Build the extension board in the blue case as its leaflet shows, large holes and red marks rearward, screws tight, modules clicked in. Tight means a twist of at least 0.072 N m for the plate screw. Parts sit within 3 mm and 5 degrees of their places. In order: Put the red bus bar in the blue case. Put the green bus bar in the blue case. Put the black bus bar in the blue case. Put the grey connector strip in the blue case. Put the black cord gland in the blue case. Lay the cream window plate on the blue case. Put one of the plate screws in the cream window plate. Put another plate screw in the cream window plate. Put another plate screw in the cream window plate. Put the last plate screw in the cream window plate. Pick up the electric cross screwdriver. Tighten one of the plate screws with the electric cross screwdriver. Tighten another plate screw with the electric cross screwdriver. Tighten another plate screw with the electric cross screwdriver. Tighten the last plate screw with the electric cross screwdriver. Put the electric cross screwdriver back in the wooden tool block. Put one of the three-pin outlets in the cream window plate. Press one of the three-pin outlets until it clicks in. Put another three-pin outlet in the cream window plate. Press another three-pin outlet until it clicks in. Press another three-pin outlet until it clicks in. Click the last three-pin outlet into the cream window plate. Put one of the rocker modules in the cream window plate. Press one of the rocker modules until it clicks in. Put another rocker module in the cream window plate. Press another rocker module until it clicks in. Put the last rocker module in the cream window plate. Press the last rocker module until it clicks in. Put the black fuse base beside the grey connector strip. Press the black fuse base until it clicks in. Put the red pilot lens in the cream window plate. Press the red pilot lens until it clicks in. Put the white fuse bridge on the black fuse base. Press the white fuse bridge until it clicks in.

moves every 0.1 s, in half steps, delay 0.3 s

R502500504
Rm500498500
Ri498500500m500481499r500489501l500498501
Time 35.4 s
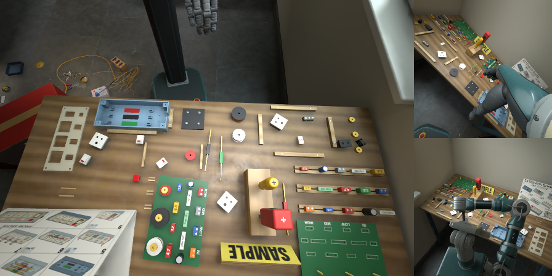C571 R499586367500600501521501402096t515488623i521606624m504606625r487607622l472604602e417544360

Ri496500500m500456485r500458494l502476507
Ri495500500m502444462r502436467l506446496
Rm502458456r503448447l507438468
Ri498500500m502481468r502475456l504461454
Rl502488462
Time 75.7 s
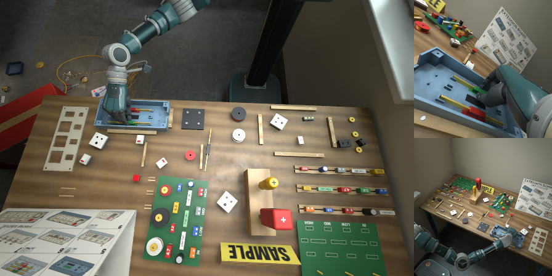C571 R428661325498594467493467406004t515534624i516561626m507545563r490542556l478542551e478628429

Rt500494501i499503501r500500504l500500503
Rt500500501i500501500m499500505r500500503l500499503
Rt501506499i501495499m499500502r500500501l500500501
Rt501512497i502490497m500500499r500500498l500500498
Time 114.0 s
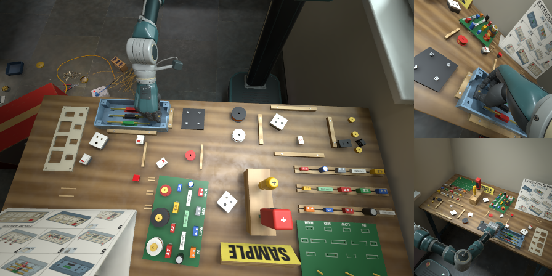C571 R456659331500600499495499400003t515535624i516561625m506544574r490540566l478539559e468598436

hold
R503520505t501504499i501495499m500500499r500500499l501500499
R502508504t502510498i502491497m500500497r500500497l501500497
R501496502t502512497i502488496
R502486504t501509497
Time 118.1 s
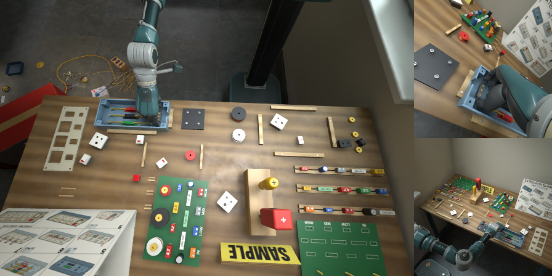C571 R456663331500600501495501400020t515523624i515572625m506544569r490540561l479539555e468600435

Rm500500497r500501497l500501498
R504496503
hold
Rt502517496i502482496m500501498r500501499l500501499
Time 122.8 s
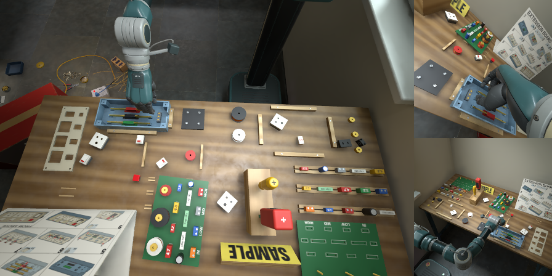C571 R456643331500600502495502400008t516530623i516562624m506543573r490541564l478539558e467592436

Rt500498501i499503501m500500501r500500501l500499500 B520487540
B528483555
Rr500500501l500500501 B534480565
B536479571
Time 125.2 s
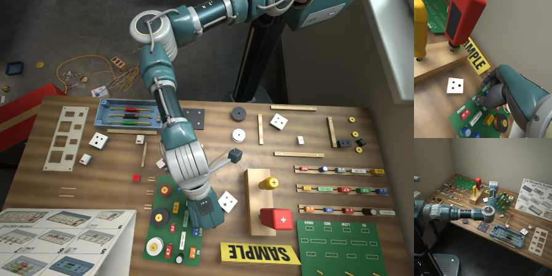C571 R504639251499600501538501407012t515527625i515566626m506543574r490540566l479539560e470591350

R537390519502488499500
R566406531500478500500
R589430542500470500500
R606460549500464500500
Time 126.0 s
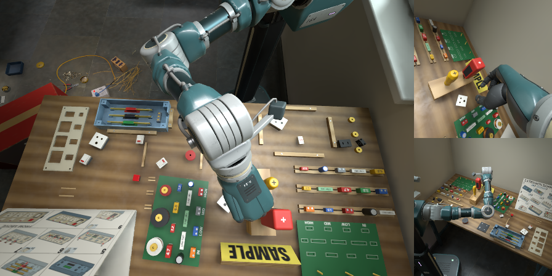C571 R528608261499600501562501422012t515527625i515566626m506543574r490540566l479539560e477599340

R618500554502460499500
R617498552502460499500
R618498554502460499500
R616498555499460498500
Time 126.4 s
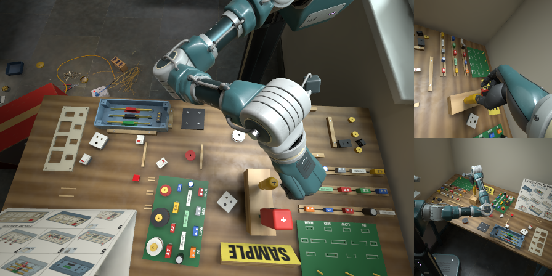C571 R552608272499600500582501443012t515527625i515566626m506543574r490540566l479539560e485606331

R616498555499460498500
R616500555500460500500
R617500552502460499500
R617500552501460497500
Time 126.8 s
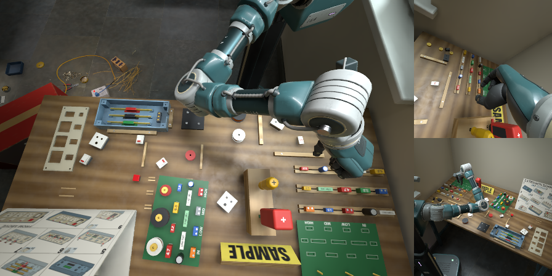C571 R576608283499600500595501469012t515527625i515566626m506543574r490540566l479539560e500610321

R616498555499460498500
R614498556499460498500
R616498555500460500500
R616502555500460500500
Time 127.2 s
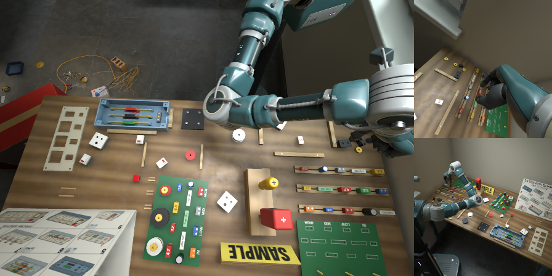C571 R601608293500600500600500498012t515527625i515566626m506543574r490540566l479539560e519612311

R613508554499462498500
R607530551499464498500
R595554545499468498500
R572584535499476498500
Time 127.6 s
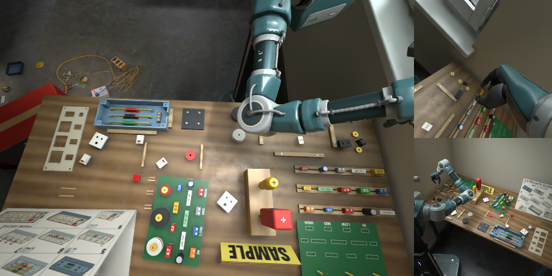C571 R625609304499600500596501527012t515527625i515566626m506543574r490540566l479539560e542612307

R546606524499484498500
R522620511
R507622505500498500500
R501618502
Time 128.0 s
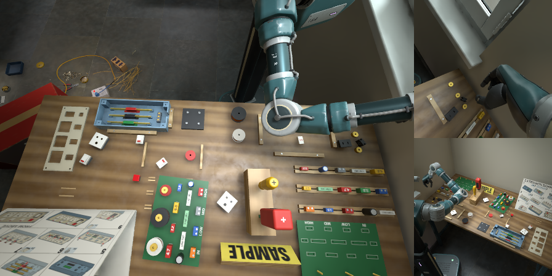C571 R640625311500600500590500544012t515527625i515566626m506543574r490540566l479539560e553619310

R501608502
R501584502
R501556502
R501526502
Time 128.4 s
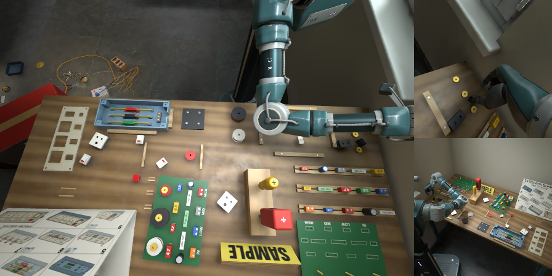C571 R641652312500600500589500545012t515527625i515566626m506543574r490540566l479539560e549631316

R499508503
hold
hold
hold
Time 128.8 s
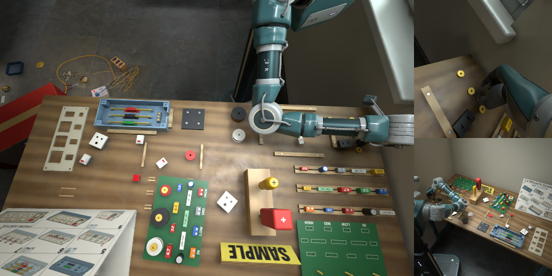C571 R641657312500600500589500545012t515527625i515566626m506543574r490540566l479539560e547634318

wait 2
R503498492
R504498482
R503500476
R502500479
R503500487
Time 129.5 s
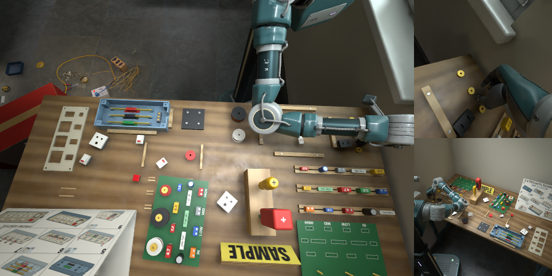C571 R641657310500600500589500545012t515527625i515566626m506543574r490540566l479539560e548634317

hold
hold
hold
hold
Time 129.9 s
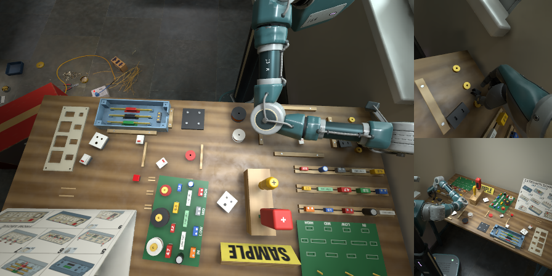C571 R642657306500600500589500545012t515527625i515566626m506543574r490540566l479539560e549633317

hold
R499502503
hold
hold
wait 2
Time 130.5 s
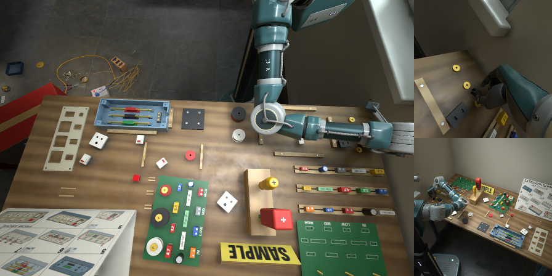C571 R641657306500600500589500545012t515527625i515566626m506543574r490540566l479539560e548633317

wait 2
R503510501
R503520501500502500500
R502526504
R501524502
R501514502
hold
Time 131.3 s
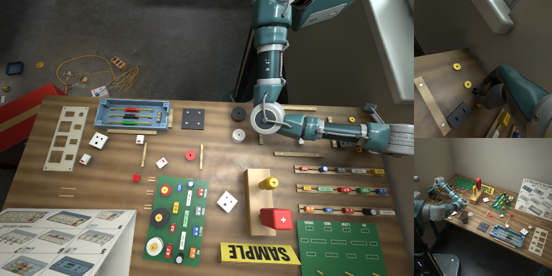C571 R642661306500600501590500544012t515527625i515566626m506543574r490540566l479539560e548635318

hold
Rt500507500i501493500
hold
Rt500507500i501493500
Rt500506500i501493500
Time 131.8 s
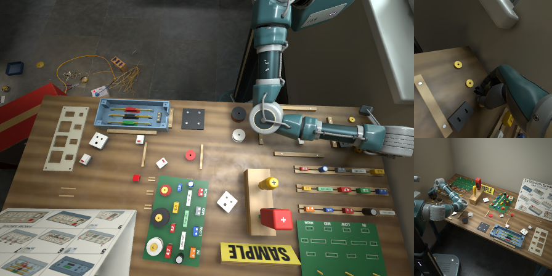C571 R642663306500600500590500544008t515530625i515563626m506543574r490540566l479539560e548635318

Rt500504498i500495498
Rt501512496i502487495m500500498r500500498l500500498
Rt502520492i503480491m500500497r500500497
Rt502522491i504479491l501500497
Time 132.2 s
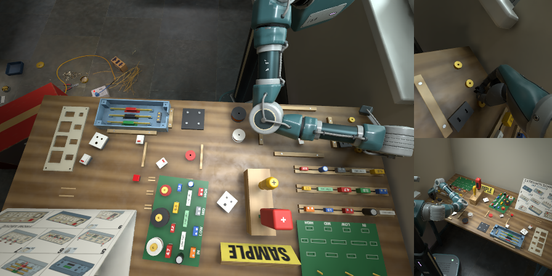C571 R642662306500600500590500544003t515534625i516559626m506543574r490540566l479539560e548635318

Rm500500497r500500497
Rt502521492m500500497r500500497l501501497
Ri501479491m500500497r500500497
Rt505519493m500500497r500500497l500500498
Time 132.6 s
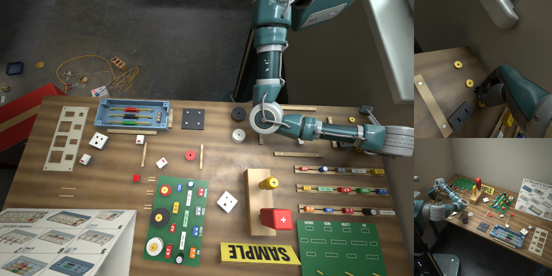C571 R642663306500600500590500544000t515536624i519558626m506543571r490540563l479539557e548635318

Rt507519493m500500497r500500497l500500498
R501492502t509519493i496479490m500500497l500500498
R501476502
R501464502t511519493i497479490m500500497r499501498l500501498
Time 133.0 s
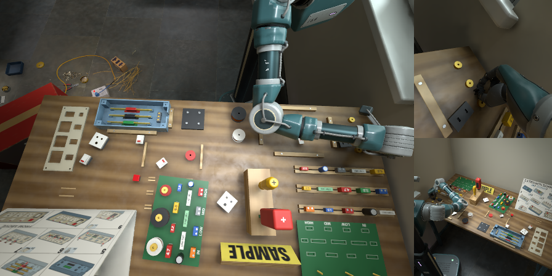C571 R642663306500600500590500544000t511537623i526556625m506544567r491540560l479540554e548635318

R502464504t509522492i504481492m500501498
R502466504
R501464502t501522491m500501499r500501499l500501499
R501470502
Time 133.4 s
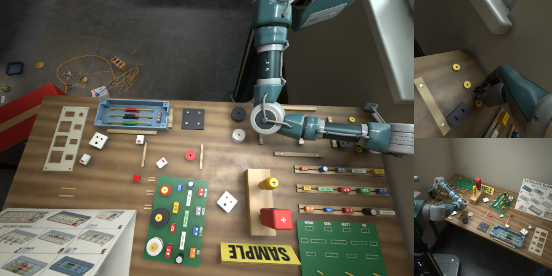C571 R642657306500600500590500544001t519534624i516557625m506544564r490540557l479541552e549633317

hold
Rt499521492i502479491r500502499
hold
hold
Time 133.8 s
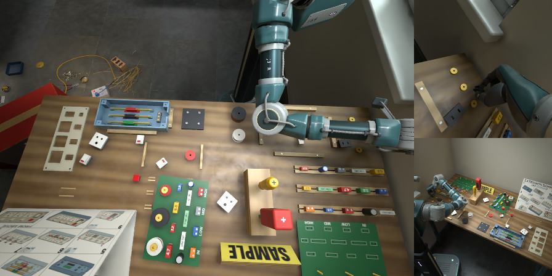C571 R642651306500600500590500544001t520535624i517558626m506545563r490541556l478542551e549631315

B499498497
B495490488
R499498503 B490479475
B484468461
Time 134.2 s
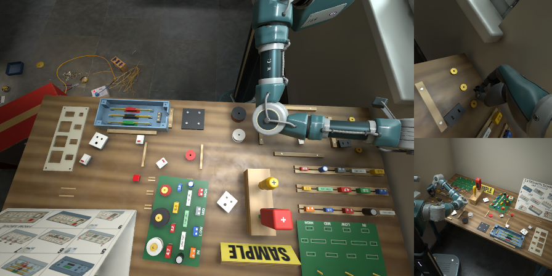C571 R641652306500600500590500544001t519535624i516558625m506545563r490543556l478542551e549631316

Rt499521492 B479459450
B475452442
B472448437
B471447435
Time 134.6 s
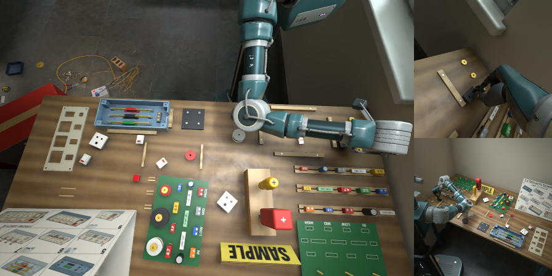C571 R617651302500600500594500535001t519535624i516558625m506545563r490543556l478542551e526631320

B472448436
B474451439
B477456446
B481464455
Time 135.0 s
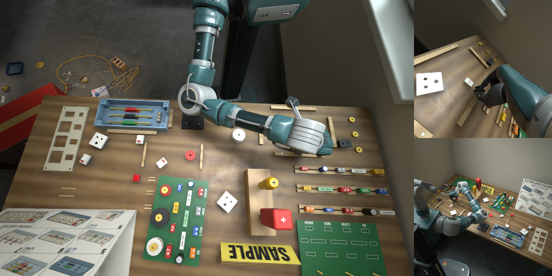C571 R570651300500600500599500517001t517535624i516558625m506545563r490543556l478542551e484631335

B486473467
B492484480
Rt500521492
hold
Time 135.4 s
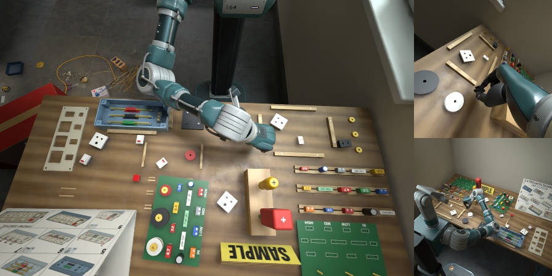C571 R536651305500600500600500503001t517535624i516558625m506545563r490543556l478542551e456631351

hold
hold
hold
hold
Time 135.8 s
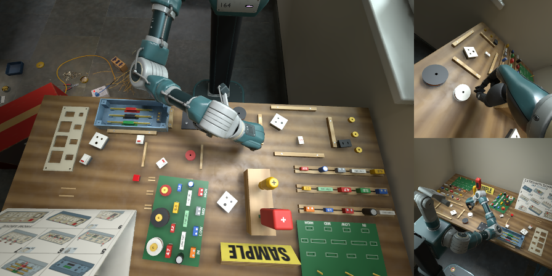C571 R534652305500600500600500502001t515535624i516558625m506545563r490543556l478542551e454631352

hold
hold
R486496507500502500500
R465492516
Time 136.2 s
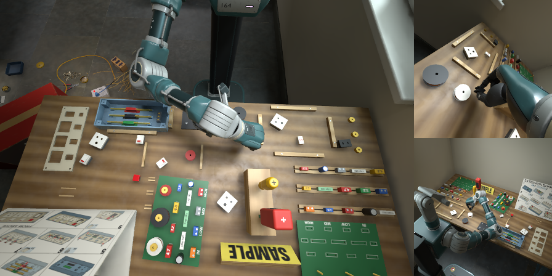C571 R533651305500600500600500502001t515535624i516558625m506545563r490543556l478542551e454631353

R437488526499506498500
R416486534499508498500
R398484539499508498500
R391486542499508498500
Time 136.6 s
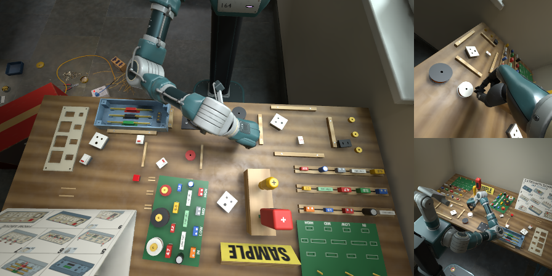C571 R526650308501600500600499500001t515535624i516558625m506545563r490543556l478542551e447631356

R388488544499510498500
R388492544500510500500
R388494544502510499500
R388496544502508499500
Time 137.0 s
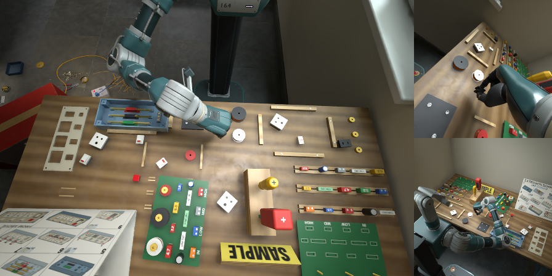C571 R504647316502600499600497493001t515535624i516558625m506545563r490543556l478542551e428631370

R390496543499508498500
R395498540499508498500
R413500536500508500500
R433504528500506500500
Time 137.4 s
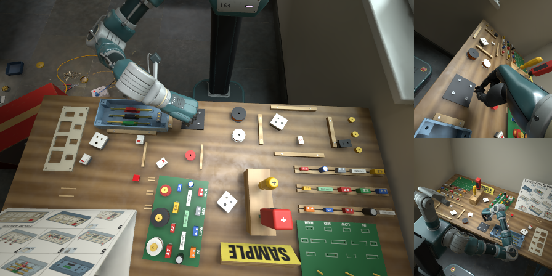C571 R480646325504600498599496487001t515535624i516558625m506545563r490543556l478542551e412625389

R461514516
R480524508
R495518503
R499508503
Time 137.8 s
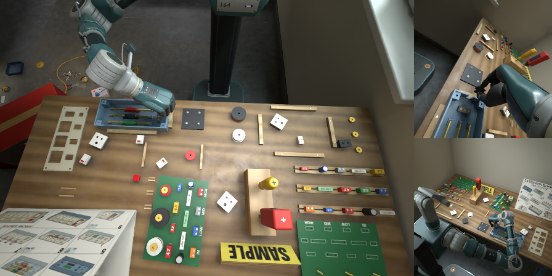C571 R465647331505600498598495482001t515535624i516558625m506545563r490543556l478542551e404618403

hold
hold
hold
hold
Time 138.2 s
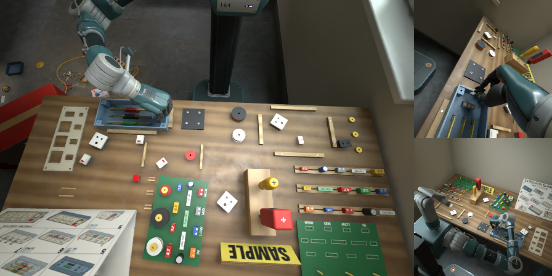C571 R464650331504600498598495483001t515535624i516558625m506545563r490543556l478542551e403618405

hold
R505502502501496502500
R507506501499490503500
R507508501497486504500
R505508502497486504500
R504510503
R503510501
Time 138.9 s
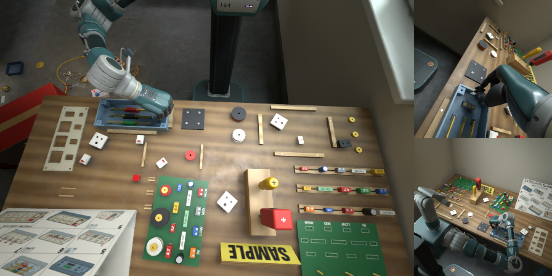C571 R465651331503600497599497490001t515535624i516558625m506545563r490543556l478542551e404619403

R501506502
R501502502
R503502501t504521492
R504504503
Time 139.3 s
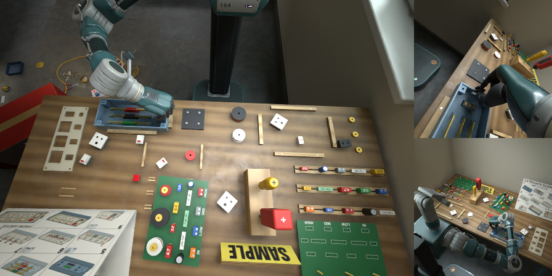C571 R465653331502600497600497492001t515535624i516558625m506545563r490543556l478542551e405620402

R504506503
R502510504
R502510504500498500500
R502508504
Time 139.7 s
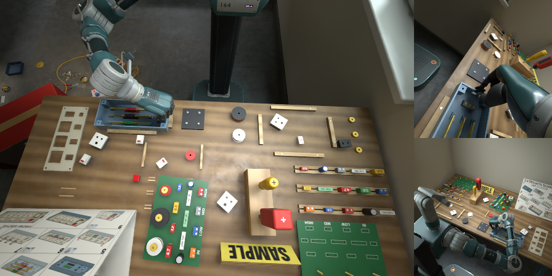C571 R465653331502600497600497492001t515535624i516558625m506545563r490543556l478542551e405620402

hold
hold
R502518504
R502528504
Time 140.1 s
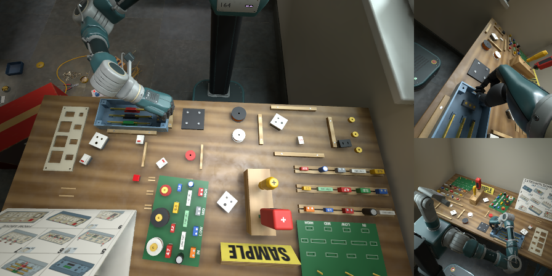C571 R465654331503600497600497493001t515535624i516558625m506545563r490543556l478542551e405621402

R502530504
R502530504t503516495i503484494
Rt501505498i501494498
Rt500499500i500501500
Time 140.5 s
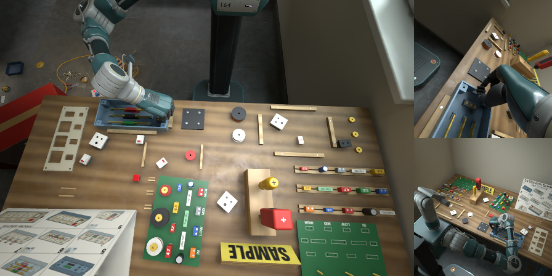C571 R465657331503600496600497493001t515535624i516558625m506545563r490543556l478542551e405621403

Rt500499500i499501500
Rt499493501i498508501m500500502r500499502l500499501
Rt500493500i499507500m500500504r500497503l501497503
Rt500495500m500499504r500498506l501498505
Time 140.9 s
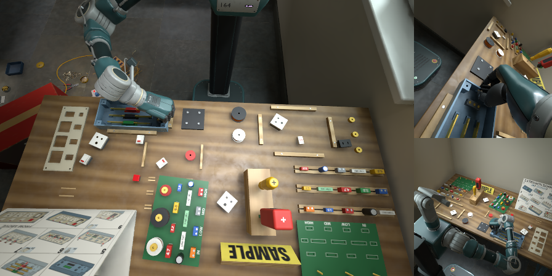C571 R465659331503600497600497493001t515535624i516558625m506545563r490543556l478542551e406622403

R501500502m500499507r500499504
Rm500500504r500500503l500500502
Rm500501504r500500502l500500503
Rm500500502r500500502
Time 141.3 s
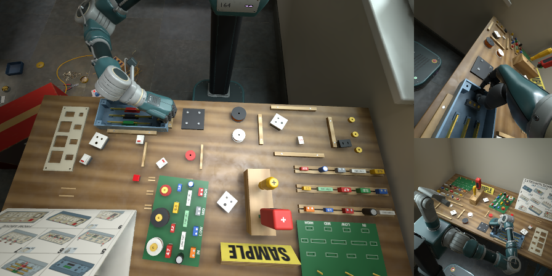C571 R465659331503600497600497493009t515530624i516564625m507544569r490540561l479539555e406622403

Rm500500502r500500502l500500503
Rm500500502r500500502
R503496501r500500502l500500502
R503484501m500500502r500500502
R503470501
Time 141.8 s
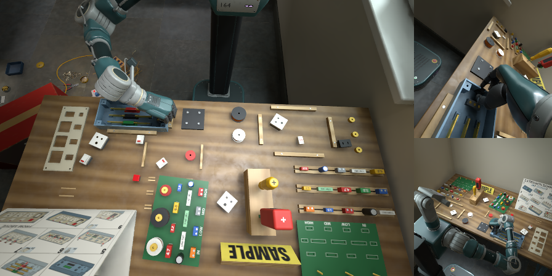C571 R465659331503600497600497493010t515529624i516564625m507544573r490540564l478539559e406622403

R501464502
R501464502
R504478503
hold
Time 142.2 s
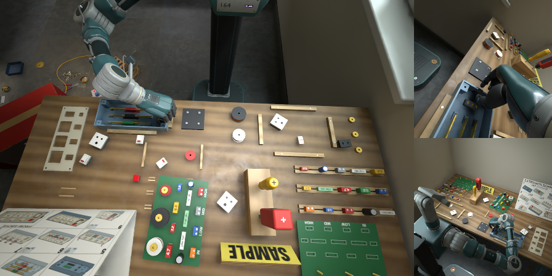C571 R465654331502600497600497493010t515529624i516564625m507544574r490540566l478539560e405621402

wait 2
Rt500499501i499502501
Rt500490502i499512502
Rt500476502i499526502
R501498502t500466500i500534499
